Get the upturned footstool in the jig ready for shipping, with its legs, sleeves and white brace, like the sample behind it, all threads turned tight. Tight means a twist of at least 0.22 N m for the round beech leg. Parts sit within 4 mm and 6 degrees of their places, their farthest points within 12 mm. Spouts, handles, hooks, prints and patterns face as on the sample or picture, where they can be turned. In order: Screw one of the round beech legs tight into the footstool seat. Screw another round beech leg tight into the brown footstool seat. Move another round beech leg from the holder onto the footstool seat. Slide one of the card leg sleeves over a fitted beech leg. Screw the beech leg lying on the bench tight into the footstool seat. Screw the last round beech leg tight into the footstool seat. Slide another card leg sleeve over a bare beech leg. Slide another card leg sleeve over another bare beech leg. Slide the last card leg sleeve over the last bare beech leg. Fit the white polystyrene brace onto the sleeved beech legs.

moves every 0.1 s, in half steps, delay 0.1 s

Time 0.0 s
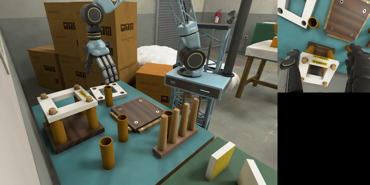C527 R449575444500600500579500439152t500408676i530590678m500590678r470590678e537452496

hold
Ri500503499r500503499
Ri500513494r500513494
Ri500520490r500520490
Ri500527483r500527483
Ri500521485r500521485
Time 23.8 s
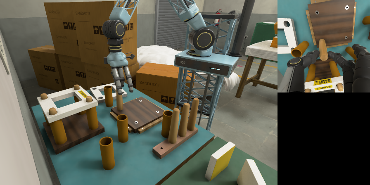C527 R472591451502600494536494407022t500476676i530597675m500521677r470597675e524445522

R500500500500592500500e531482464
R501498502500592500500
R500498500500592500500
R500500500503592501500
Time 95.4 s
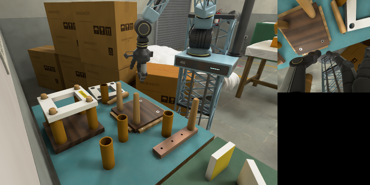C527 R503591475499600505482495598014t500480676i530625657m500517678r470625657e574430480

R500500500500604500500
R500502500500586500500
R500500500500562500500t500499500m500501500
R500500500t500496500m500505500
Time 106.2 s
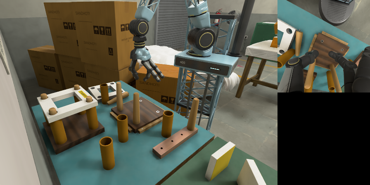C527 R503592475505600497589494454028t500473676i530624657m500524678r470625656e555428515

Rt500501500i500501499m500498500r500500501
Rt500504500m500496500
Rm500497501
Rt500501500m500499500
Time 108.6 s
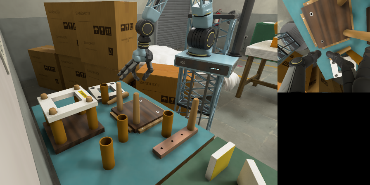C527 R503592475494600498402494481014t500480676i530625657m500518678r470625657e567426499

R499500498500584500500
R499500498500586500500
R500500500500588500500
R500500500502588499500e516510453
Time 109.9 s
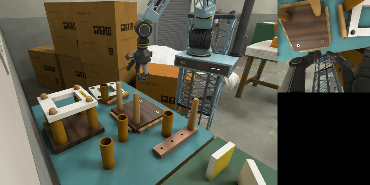C527 R503592475497600505455494589014t500480676i530625657m500518678r470625657e573430482

Rt500458508i500481514m500541507r500481514
Rt500439502i500472518m500549504r500472518
Rt500443495i500474515m500548497r500474515
Rt500462492i500483508m500535493
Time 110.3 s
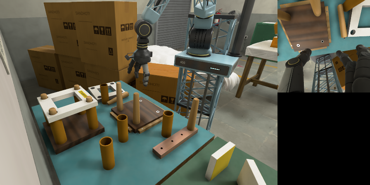C527 R503592475497600505455494589103t500435684i530602673m500561685r470603672e573430482

Rm500522493
Rm500511496r500497501
hold
R492500502500496500500t500501499i500497500m500498500r500497500
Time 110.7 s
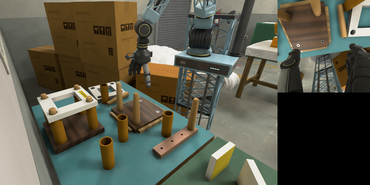C527 R503592475497600505455494589152t500409677i530590678m500590678r470590678e573430482

R475502504500486500500t500505499i500494500m500493500r500494500
R454504506500472500500t500508499i500491500m500490500r500491500
R434506508497456499500t500509500i500491500m500490500r500490500
R423506509497446499500t500510500i500490500m500490500r500490500
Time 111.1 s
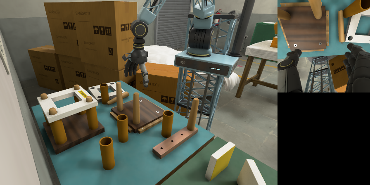C527 R496593476497600505442494581142t500416676i530582678m500580678r470582679e569431482

R417506510497444499500t500508500i500490500m500490500r500490500
R414506509499442498500t500507499i500490499m500490499r500490499
R413506510499440498500t500506499i500489499m500489499r500490499
R405506512497436499500t500507500i500489500m500489500r500490500
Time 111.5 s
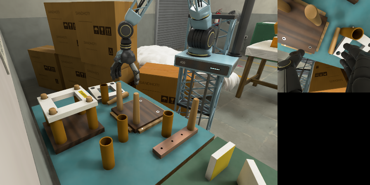C527 R475594477497600502410497544116t500426676i530567678m500566678r470567678e551436485

R398506513497432499500t500508500i500489500m500489500r500490500
R396508512499428498500t500509500i500489500m500489500r500489500
R396508512499428498500t500509500i500489500m500489500r500488500
R413506510499442498500t500510499i500489500m500489500r500488500
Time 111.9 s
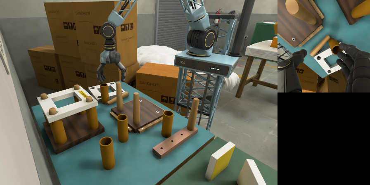C527 R453596480499600500400499492094t500435676i530554678m500552678r470554678e534444491

R438504508500460500500t500510499i500495500m500495500r500495500
R468502503500478500500t500510500i500495500m500495500r500495500
Rt500510500i500496500r500496500
Rt500510500
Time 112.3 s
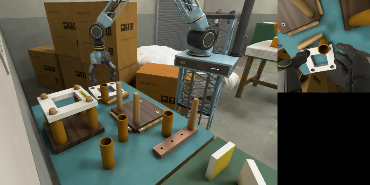C527 R444597481501600500404501473078t500445676i530547678m500546678r470547678e527448493

Rt500506500i500496500m500496500r500496500
Rt500501500i500499500m500499500r500499500
Rt500502500
R500508500t500502500m500501500
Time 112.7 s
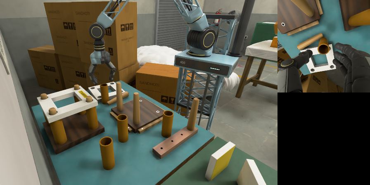C527 R444597481500600500404500473069t500451676i530544678m500543678r470544678e527448493

R502526499498500501500m500501500
R502544499
R500556500
R500556500t500503500i500497500m500497500r500497500
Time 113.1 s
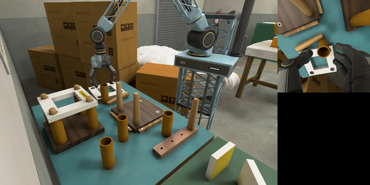C527 R445603481500600499404500473068t500453676i530544678m500544678r470544678e525450493

R500544500501500502500t500506500i500494500m500494500r500494500
R501526502t500509500i500491500m500491500r500491500
R500510500t500511500i500489500m500489500r500489500
Rt500512500i500488500m500488500r500488500
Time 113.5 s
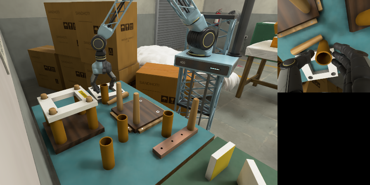C527 R445612481499600500404499473055t500459676i530537678m500537678r470537678e520455491

Rt500512500i500490500m500490500r500494500
Rt500499500i500495500m500501500r500495500
Rt500501499i500501500m500498499r500499500
Rt500504499i500501500m500495499r500499500
R500492500t500507498i500499499r500498499
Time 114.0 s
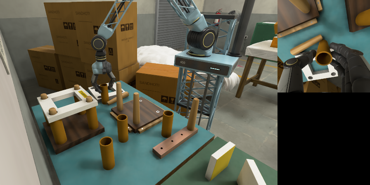C527 R445612481499600500404499473045t500464676i530527678m500533678r470528678e520455491

R500472500m500495499
R501444502m500494499
R501410502t500505499m500493498
R503388501
